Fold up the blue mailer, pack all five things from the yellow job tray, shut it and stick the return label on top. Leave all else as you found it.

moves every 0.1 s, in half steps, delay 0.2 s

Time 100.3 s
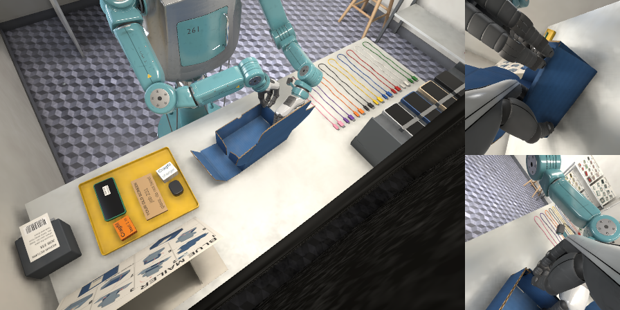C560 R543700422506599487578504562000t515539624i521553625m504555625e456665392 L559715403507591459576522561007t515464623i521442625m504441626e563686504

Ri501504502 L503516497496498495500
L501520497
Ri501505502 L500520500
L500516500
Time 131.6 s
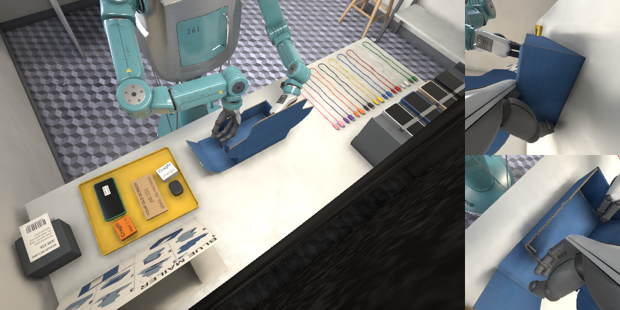C560 R498701384446569452566570526015t515529624i520555623m504564625e442650378 L559717403521579443581519556004t514465624i520447624m504444627e560688512

R498514501i502524505
Ri502526504
Ri502527504
Ri503527503
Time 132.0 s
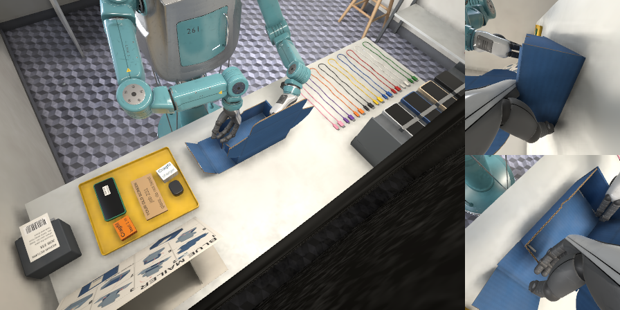C560 R499701384446569452566570526017t515529624i521557624m504564625e442650378 L559717403521579443581519556004t514465624i520447624m504444627e560688512

Ri503527503
Ri503528503
R495508504i503529503 L501502497498502501500
R493498503 L501502497503502503500
R493490503i504528501 L503502497506500504500
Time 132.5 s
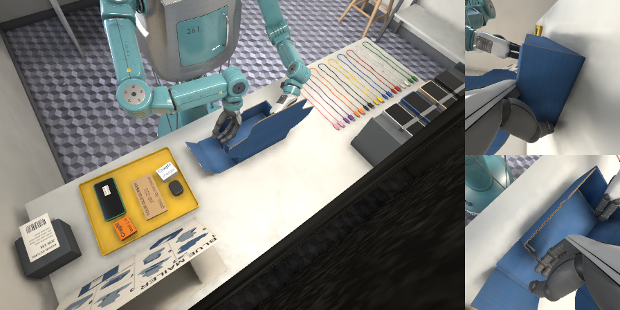C560 R499701384446569451567570526018t515529624i520560625m504564625e442650378 L559717403521579443581519556004t514465624i520447624m504444627e560688511

R494488500i504522500 L503500497507500506500
R509490481i503512499 L501500497507500506500
R523496462i501502500 L501500497506500504500
R530500453i500494500
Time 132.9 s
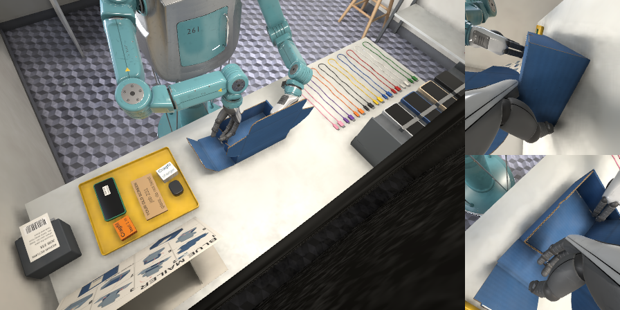C560 R498698383446569452566570527031t515529624i523585627m504564625e442648377 L559717403518583447580519557004t514464624i520447624m504444626e561687509

R527506456i498482499
R517514473i497481499
R507520491i498486499
R501522502i499493499
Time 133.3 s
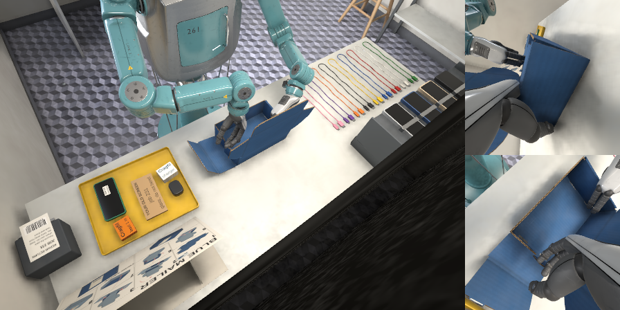C560 R504698375446569452566571527025t515529624i523575626m504564625e446647378 L559717403517584449580518557003t514464624i520447625m504445626e561687508

R500518504m500505502
R498516505m500508504
R497516508m500511505
R496516510m500514505
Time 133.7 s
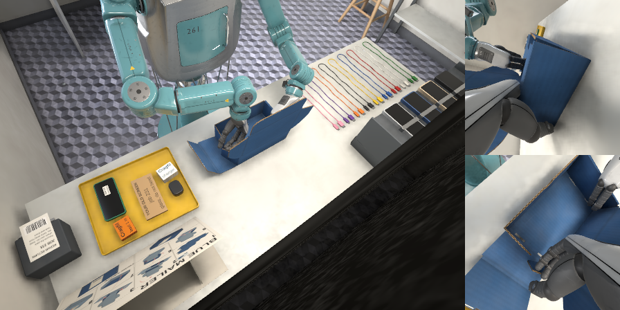C560 R504701375446569451566571526016t515529624i521565625m504556622e446648378 L559717403517584449580519557003t514464624i520447625m504445626e561687508

R496516510m500517506
R495516509m500519507
R496512506m500522507
R494502502m500524508
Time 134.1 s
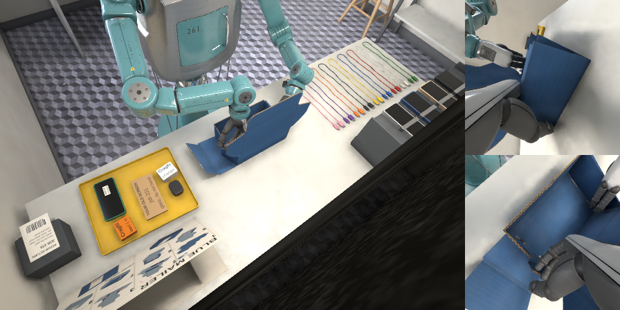C560 R504702376446569451566570526015t515530624i521564625m504554621e446649379 L559717403517584449580519557003t514464624i520447625m504445626e561687508

R495490498m500526508
R496484495m500525507
R497482499m499522506e497484493
R485482517m499499500
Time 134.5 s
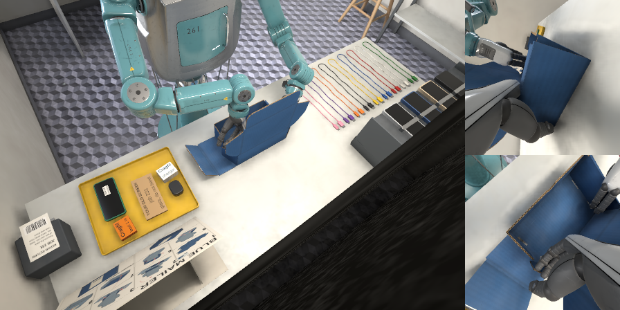C560 R503700377446569451566570526021t515530624i521564625m505567626e445648378 L559717403517584449580519557003t514464624i520447625m504445626e561687509

R474486537m500486497
R469494545m500485496
R474500541m500491497
R484510524
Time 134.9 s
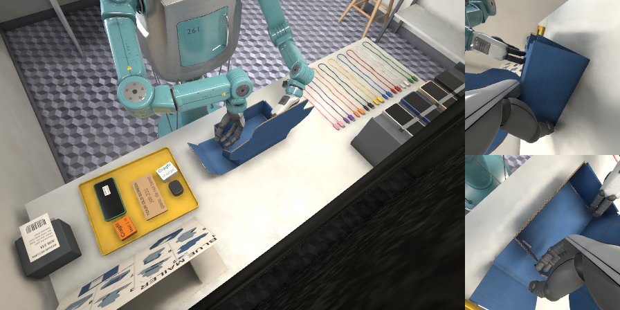C560 R500698381446569451566570527023t515529624i521564625m504570627e443647377 L559717403517584449580518557003t514464624i520447625m504445626e561687508

R495516509
R500518500
R502518499i500504501
R504518498i501508502
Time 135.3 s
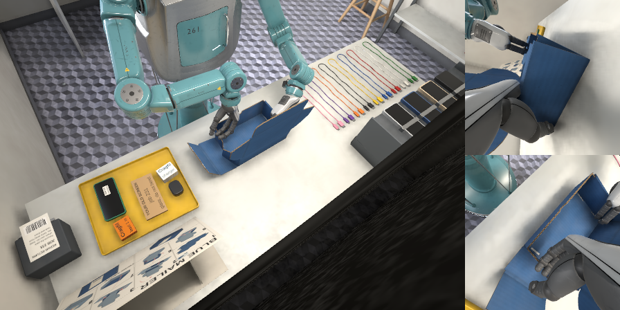C560 R497699386446569451566570526018t515529624i521559624m504565625e442649377 L559717403517584449580518557003t514464624i520447625m504445626e561687508

R503520497i501511503
R503520497i501514504
R501518497i501517504m500503501
R501518497i502519505
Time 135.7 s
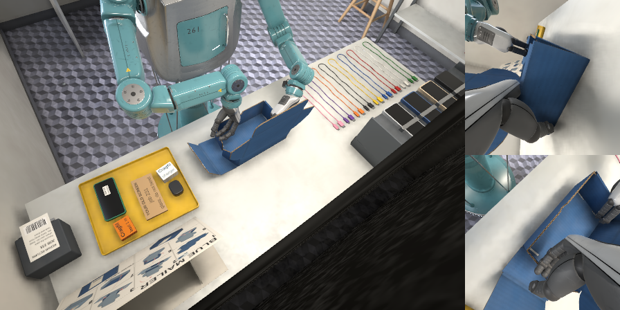C560 R498701385446569451566570526014t515530624i520554622m504562624e442650378 L559717403517584449580519557003t514464624i520447625m504445626e561687508

R499518498i502521505m501503501
Ri503523505
Ri503526505m500504502
Ri503528505
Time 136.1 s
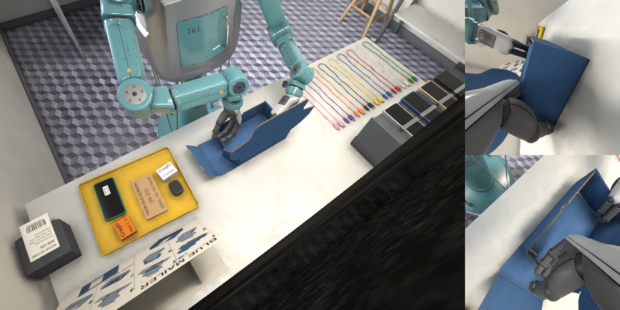C560 R499701384446569452566570526014t515530624i521554622m505563625e443650378 L559717403517584449580519557003t514464624i520447625m504445626e561687508

Ri503530505
Ri503532505m500504501
R496512502t500495500i503538504m500509501
R496500502i503542503m500511501
R500490494504498494500i503542501m499509500
R507484480508494484500i503538499m500502499
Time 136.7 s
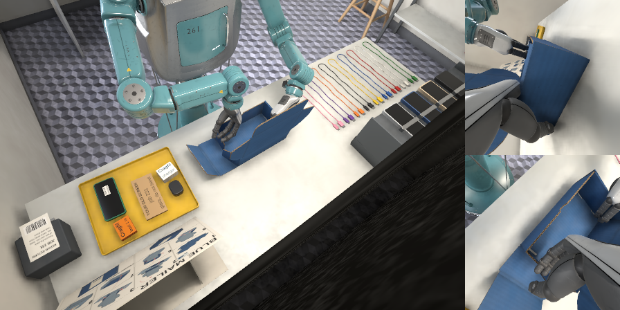C560 R499700384447569452566570527026t515526624i521563625m504571626e443649378 L559717403517584449580519557003t514464624i520447625m504445626e561687508

R518486464515488468500i502529498m500497499
R529494451521484452500i501511498m500496499
R531508448523482445500i498485502m500497500
R526528453522484450500i498473501
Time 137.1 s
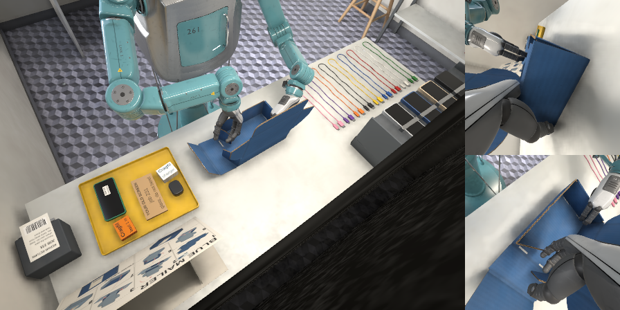C560 R504697379467584457577550539046t515525624i524600625m504571625e432649375 L559717403517584449580519557003t514464624i520447625m504445626e561687509

R519542466518488460500i498475500m500499500
R508552482512494476500i499486499
R500544494504496490500
R499522498500498496500i500498500
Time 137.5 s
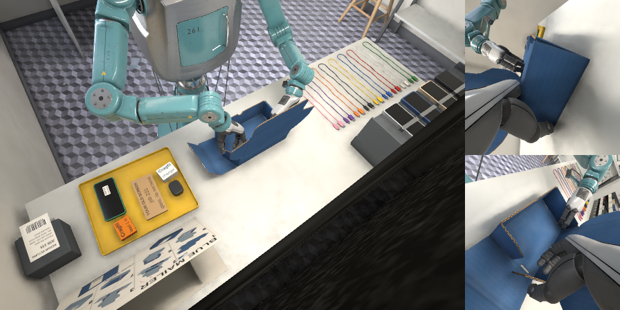C560 R508705372496594467584521550031t515524624i521572626m504570625e421654378 L559717403517584449580519557003t514464624i520447625m504445626e561687509

Ri500499500
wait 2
R501500502501500502500t500503500i500497500m500497500
R502500504t500505500i500495500m500495500
R505500507i500495500m500495500
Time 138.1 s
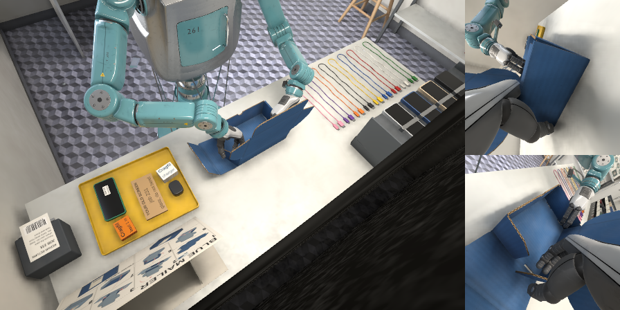C560 R508708372498594467584520551030t515525624i521569625m504569625e420655378 L559717403517584449580518557003t514464624i520447625m504445626e561687509

R507500506t500505500i500494500m500495500
R508500508t500504500i500494500m500495500
R508502508t500504500i500494500m500495500
R508502508t500504500i500494500m500495500
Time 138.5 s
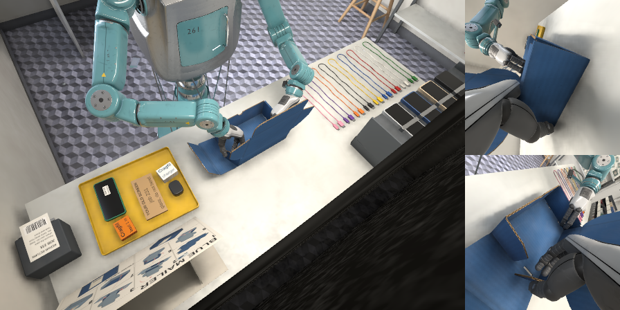C560 R509708373497595467584520551018t515531624i521563626m504563625e421656378 L559717403517584449580519557003t514464624i520447625m504445626e561687509

R507500506t500505500i500494500m500495500
R506500504t500505500i500494500m500495500
R504500505t500505500i500494500m500495500
R502504506t500505500m500495500
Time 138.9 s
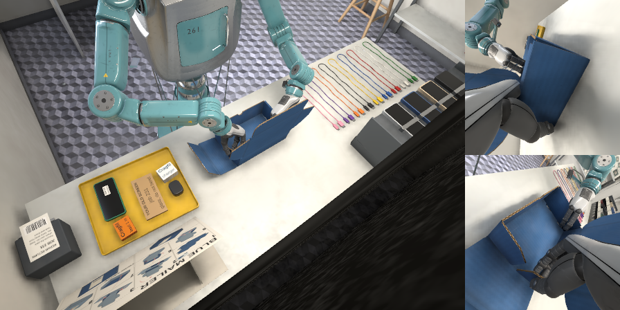C560 R511708374497594467584520551006t515535625i521555626m504557625e423656379 L559717403517584449580518557003t514464624i520447625m504445626e561687509

R499508507t500506498i499495498m500499499
R496512506t502517493i499489495m500497497
R496514506t504527487i498483491m500494496
R496516506t505529486i498481490m501493496
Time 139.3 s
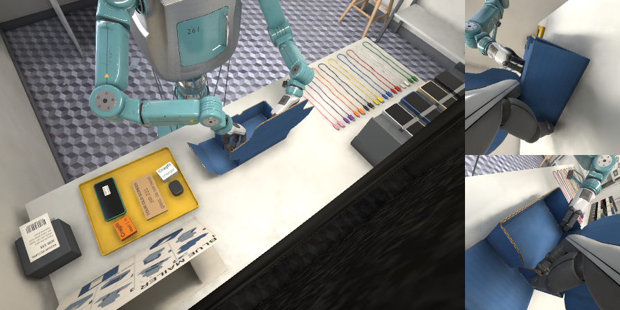C560 R511708375497594467584520551000t515537625i521552626m504553625e423657379 L559717403517584449580519557003t514464624i520447625m504445626e561687509

R496516506t504529486
R496516506m500494498
R495516504m500495498
hold
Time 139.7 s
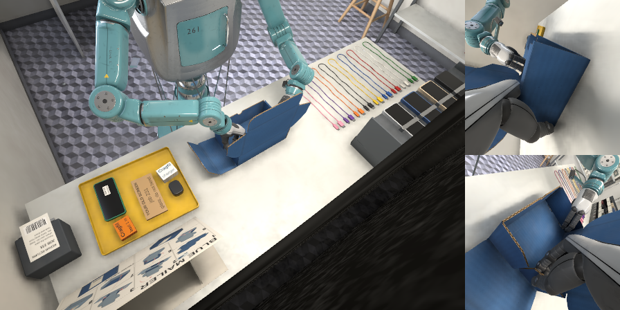C560 R511710376498594467584520551000t515539624i522551625m505551623e422658379 L559717403517584449580519557003t514464624i520447625m504445626e561687508

hold
hold
Rt502515494i499490496m500498499
Rt499500500i500499500m499500500
Rt500499500i500501500m500501500
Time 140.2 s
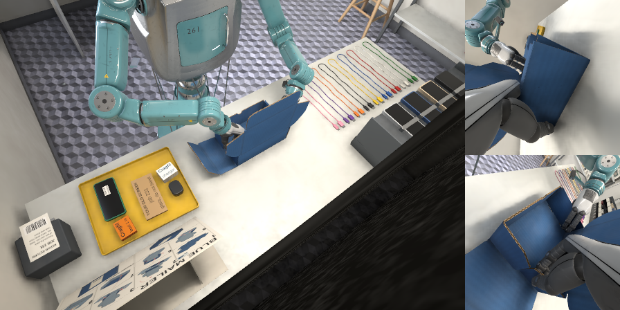C560 R511710376498594467584520551000t515538624i522551625m505551623e422658379 L559717403517584449580519557003t514464624i520447625m504445626e561687508

Rt500499500i500502500m500502500
Rt501500499i500503500m500503500
Rt501499499i500503500m500503500
Rt501492500i500511500m500509501
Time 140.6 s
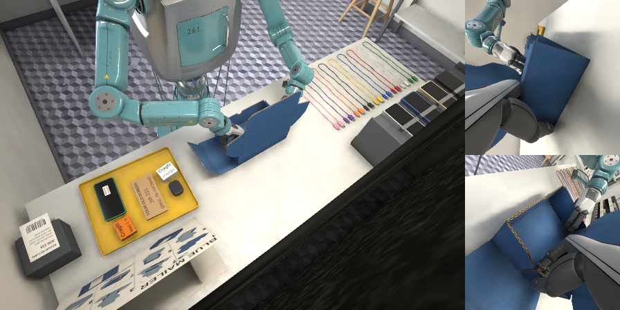C560 R510712377497595467584520551003t514535624i522553625m504553623e422658380 L559717403517584449580519557003t514464624i520447625m504445626e561687509

Rm500509501
Rt500496500m500507501
Rm500504501
R502498499t500501500
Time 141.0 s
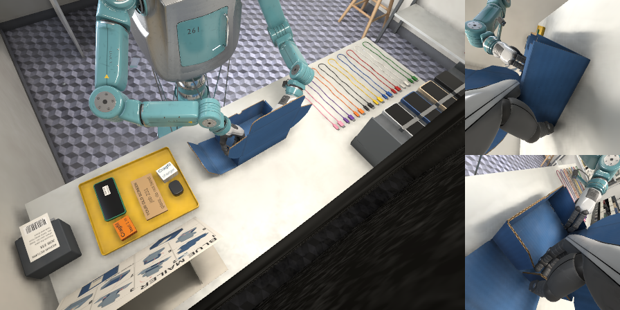C560 R510712377497595467584520551019t515529624i522563625m504562624e422658380 L559717403517584449580519557003t514464624i520447625m504445626e561687509

R502496499
R502494499
R503494501
R503484501499500498500
